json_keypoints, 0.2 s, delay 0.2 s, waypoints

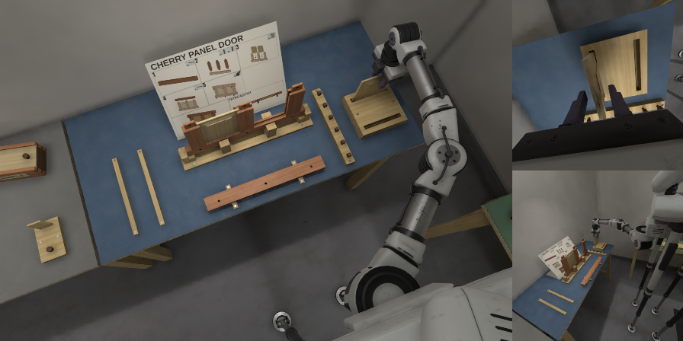R 817 -367 147, 0 -1 -100, -100 -1 0, 40. Base. Camera 371 227 1228, 26 -10 -96, -35 -94 0
{"arm": {"points": [817.6, -366.3, 267.3, 847.2, -366.9, 147.2, 787.5, -367.3, 147.4]}, "base": [0.0, 0.0, 0.000]}

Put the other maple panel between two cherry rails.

{"arm": {"points": [816.6, -368.6, 253.8, 847.1, -366.9, 133.9, 787.4, -367.8, 133.6]}, "base": [0.1, 0.2, 0.000]}
